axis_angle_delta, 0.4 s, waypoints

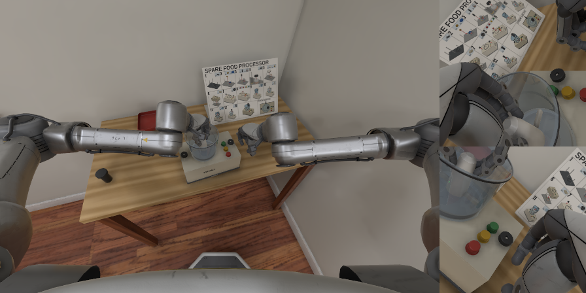R 542 -102 154, 0 0 -100, 88 48 0, 15, tips 16 29 122, 18 73 124, 7 47 80, -11 44 71. L 562 71 181, 1 1 -100, -92 40 -1, 22, tips 16 -32 134, 26 -70 135, 7 -70 135, -11 -46 62. Base. Head 0 52. Camera 132 0 686, 62 0 -79, 0 -100 0

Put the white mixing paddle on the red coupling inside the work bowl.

right position: 0.0 0.0 0.0; gripper: 1.5; thumb: 0.0 0.0 0.0; index: 0.0 0.0 0.0; middle: 0.0 0.0 0.0; ring: 0.0 0.0 0.0
left position: 0.0 0.0 -0.1; rotation: -0.06 -0.62 0.78 0.1; gripper: 0.6; thumb: 0.0 -0.7 -0.1; index: -0.1 0.3 0.0; middle: 0.0 0.4 -0.2; ring: 0.0 0.0 0.0
